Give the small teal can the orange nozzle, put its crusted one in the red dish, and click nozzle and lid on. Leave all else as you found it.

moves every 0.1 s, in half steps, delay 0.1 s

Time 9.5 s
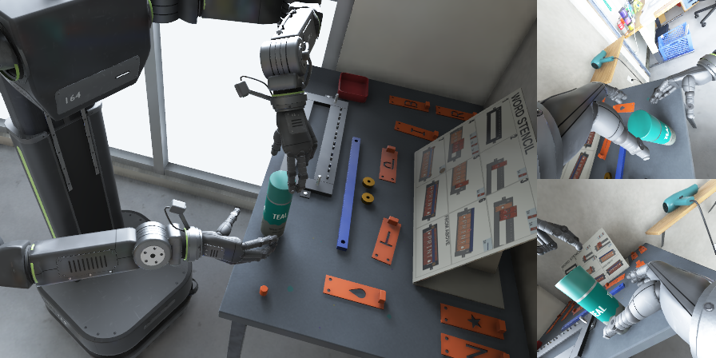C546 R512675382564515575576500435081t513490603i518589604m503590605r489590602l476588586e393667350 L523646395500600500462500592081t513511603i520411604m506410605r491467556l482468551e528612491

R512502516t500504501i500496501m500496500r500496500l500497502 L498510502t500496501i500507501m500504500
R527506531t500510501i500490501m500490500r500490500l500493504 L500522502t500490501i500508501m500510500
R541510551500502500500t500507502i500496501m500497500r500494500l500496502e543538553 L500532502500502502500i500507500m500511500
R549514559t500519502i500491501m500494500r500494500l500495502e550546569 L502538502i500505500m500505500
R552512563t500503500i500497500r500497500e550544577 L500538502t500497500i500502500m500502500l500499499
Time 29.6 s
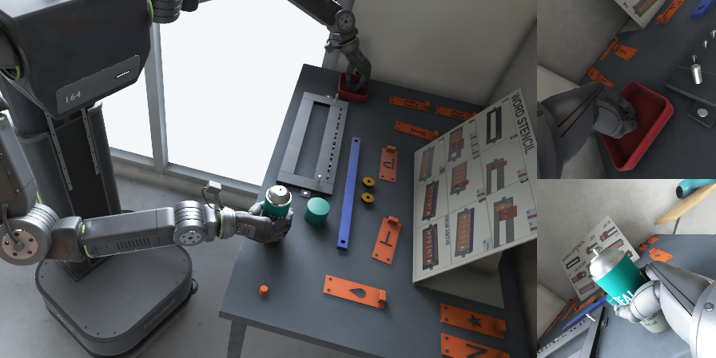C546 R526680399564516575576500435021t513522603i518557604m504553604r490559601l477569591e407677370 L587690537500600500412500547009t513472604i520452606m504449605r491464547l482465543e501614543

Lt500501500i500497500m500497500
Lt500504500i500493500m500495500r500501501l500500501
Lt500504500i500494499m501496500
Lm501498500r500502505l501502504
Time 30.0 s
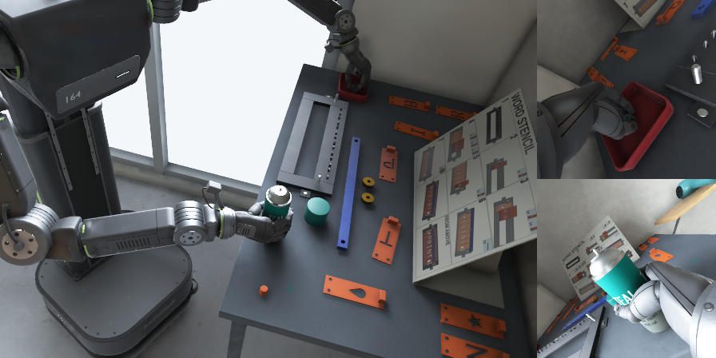C546 R526680399564516575576500435021t513522603i518557604m504553604r490559601l477569591e407677370 L587690537500600500412500547015t513474604i519448606m504445605r491464547l482465543e501614543

Lm501500500r500501503l500501503
L498492500r500502504l501501505
L498472500r500502503
L496444496t500501500l501501502
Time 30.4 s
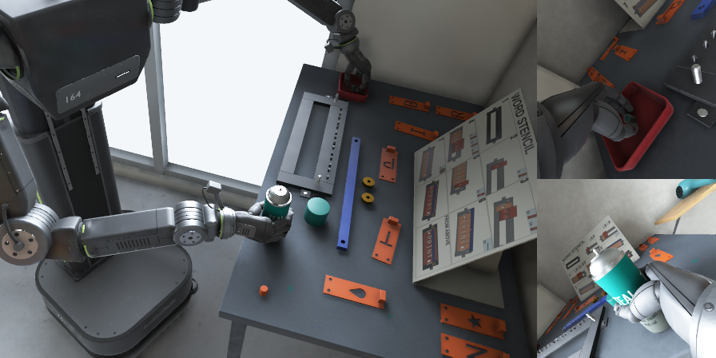C546 R526680399564516575576500435021t513522603i518557604m504553604r490559601l477569591e407677370 L587690537500600500412500547020t513477604i519444605m505444605r491466551l482466547e501614543

L492416488r500500502l500500501
L487400472l500500501
L475410441500498500500
L464432409500496500500r500499501e461486529
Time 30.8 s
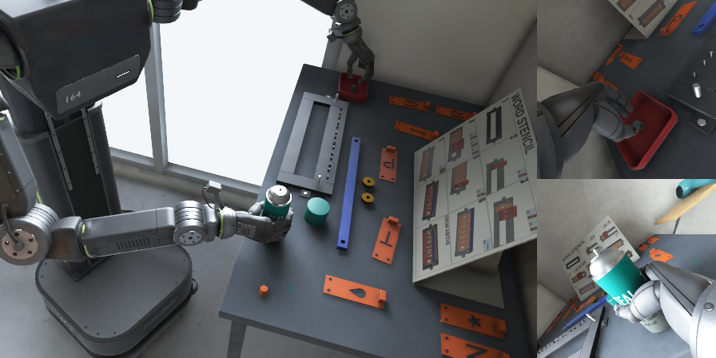C546 R526680399564516575576500435021t513522603i518557604m504553604r490559601l477569591e407677370 L586680535500600500412500547021t513477604i519444605m505444605r492467554l482467550e497612547

L453454385500494500500
L449466373
Rt499527491m500498500l500497500 L447472369498494500500
L447474365
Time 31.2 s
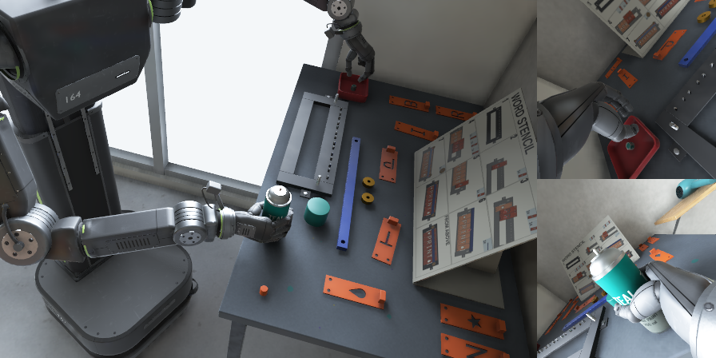C546 R526680399564515575576500435021t513522603i518557604m504553604r490559601l477569591e407677370 L580670519500600501410500544021t513478604i519444605m505444605r492466555l482467550e491609551

L447474365498494500500
L447474367
L447476367498494500500
L447476367
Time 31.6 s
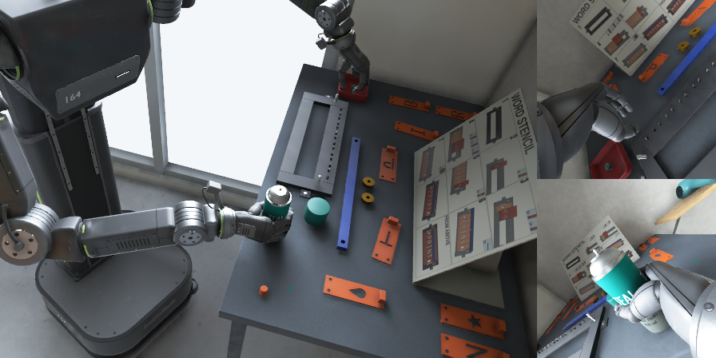C546 R526680399564515575576500435021t513522603i518557604m504553605r490559601l477569591e407677370 L572666497500600500409500542021t513478604i519444605m505444605r492466555l482467550e491608550

L449476367500494500500
L449474367500494500500
L449474367
L447474367498496500500
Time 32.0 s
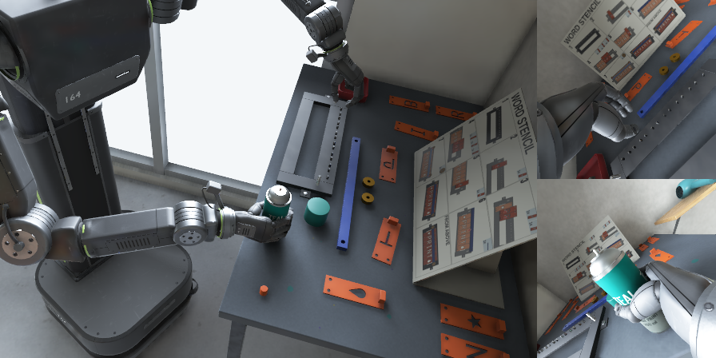C546 R526680399564515575576500435021t513522603i518557604m504553605r490559601l477569591e407677370 L564663476500600501408500539021t513478604i519444605m505444605r492466555l482467550e498610545

L447476369498496500500
Re498500500 L447476367500494500500e574516416
L447476367500494500500
L447474367500494500500
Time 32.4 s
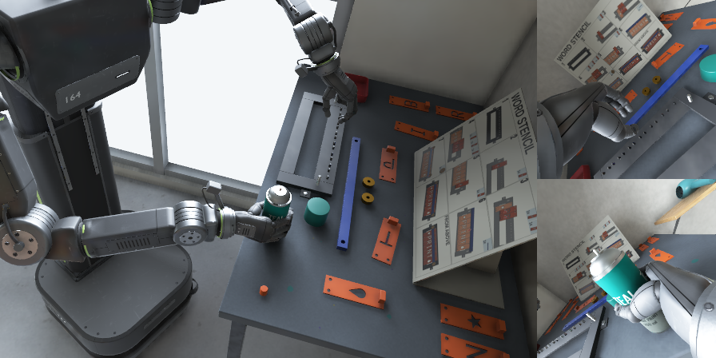C546 R526680399564515575576500435021t513522603i518557604m504553605r490559601l477569591e407678370 L556659454500600500407500536021t513478604i519444605m505444605r492466555l482467550e509613535

L447474367e569488384
Re500498500 L447474367498496500500e561454377
L447474367500496500500e551422367
Re502502498 L449474369500494500500e539410361
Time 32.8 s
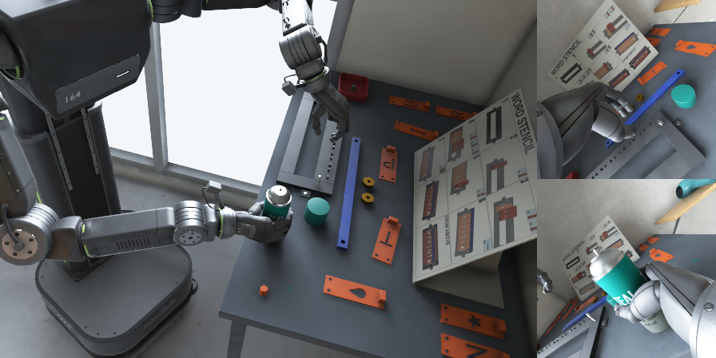C546 R526680399564516575576500435021t513522603i518557604m504553605r490559601l477569591e407677370 L548655432500600500406500534021t513478604i519444605m505444605r492466555l482467550e521612517

L449472371500494500500e525412355
L449472371500494500500e511416354
L447474371500494500500e494416350
L447476369e476412347
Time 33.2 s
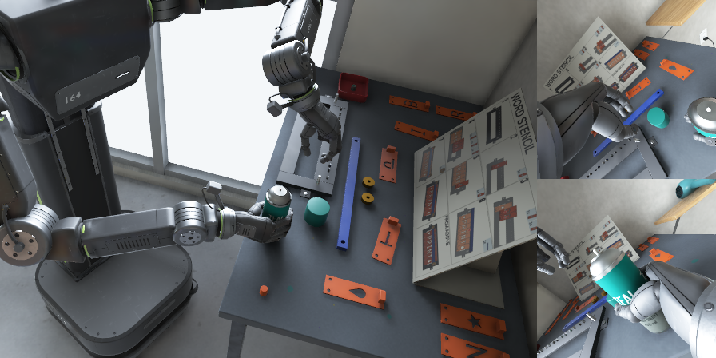C546 R526680399564515575576500435021t513522603i518557604m504553605r490559601l477569591e407677370 L540651411499600500405499530021t513478604i519444605m505444605r492466555l482467550e526598494

L447474369500496498500e458412347
L447474369500494498500e442416349
L447474369e426426352
L449478369498494500500e421448358
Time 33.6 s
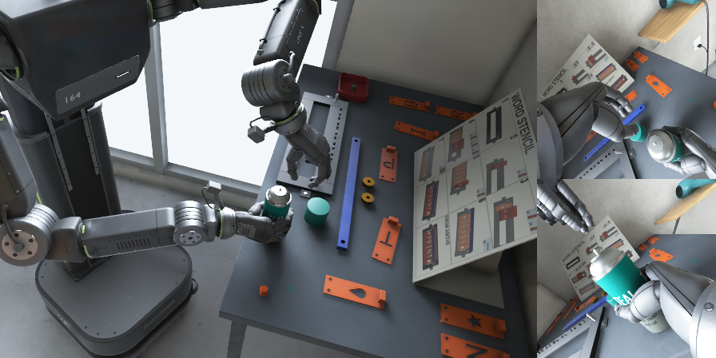C546 R526680399564515575576500435021t513522603i518557604m504553605r490559601l477569591e407677370 L531647390500600501404499528021t513478604i519444605m505444605r492466555l482467550e521584469

Rt501527491m500497499r501494498l500496501 L449492371498496500500e427484366
L451512375498496500500e437520375
L457552395498496500500e451552389
Rl500497500 L466588419e466574409
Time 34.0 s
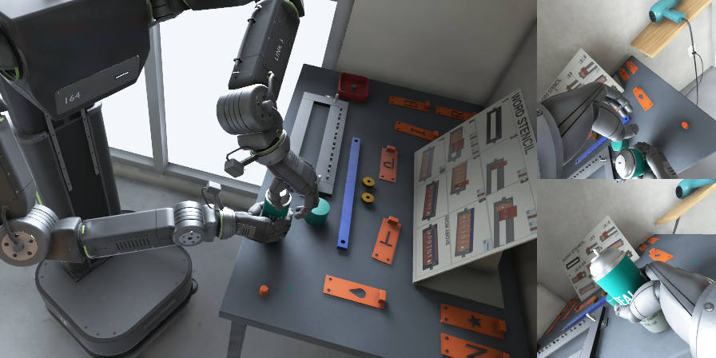C546 R526680399564515575576500435021t513522603i518557604m504553605r490559601l477569591e407677370 L523646368500600501403499524021t513478604i519444605m505444605r492466555l482467550e509578446

L479618450e484588436
L487630476
L494628494
L498618502
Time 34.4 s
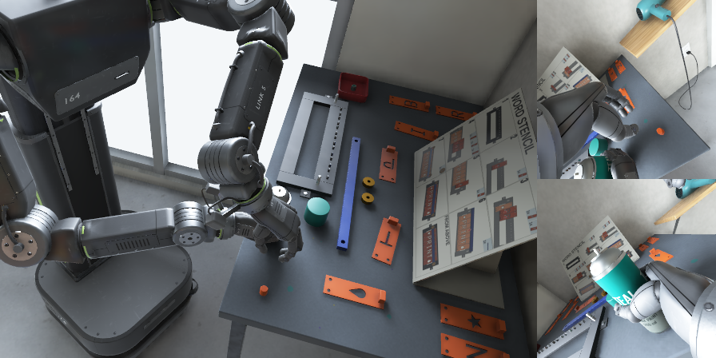C546 R526680399564515575576500435020t513522603i518557604m504553605r490559601l477569591e407678370 L519661357500600501403499523021t513478604i519444605m505444605r492466555l482467550e505590434

L500598504e508580486
L498576502e506564494
L498546502e504544496
L498522502
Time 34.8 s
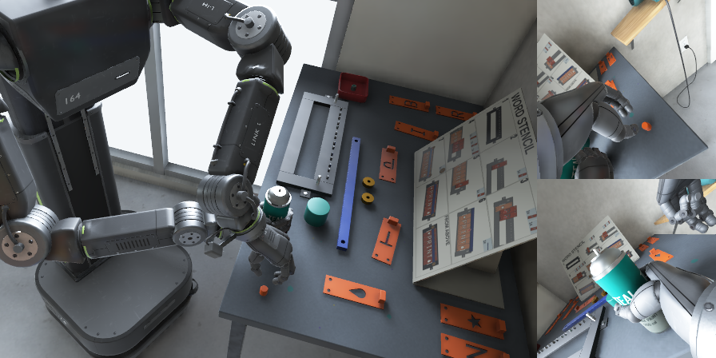C546 R526680399564515575576500435020t513522603i518557604m504553605r490559601l477569591e407678370 L519679357499600500403499523021t513478604i519444605m505444605r492466555l482467550e506602431

hold
hold
hold
L500500502
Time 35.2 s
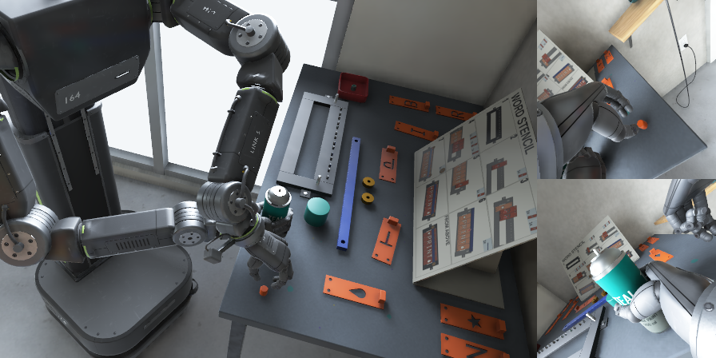C546 R526680399564515575576500435020t513522603i518557604m504553605r490559601l477569591e407677370 L519682357500600500403500523021t513478604i519444605m505444605r492466555l482467550e506605431

hold
L500500504
L502500506
hold
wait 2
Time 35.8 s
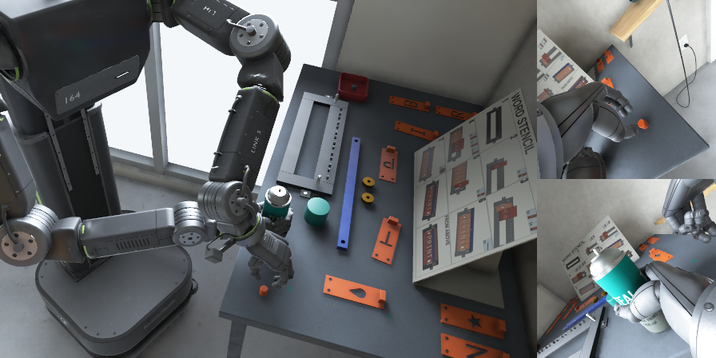C546 R526680399564515575576500435020t513522603i518557604m504553605r490559601l477569591e407677370 L519682357500600500403500523021t513478604i519444605m505444605r492466555l482467550e506605431

L498518502500500498500t500502500i501498500m501498500
L496536500e496536492
L494550500m500498500e498550494
L496548500e498550498
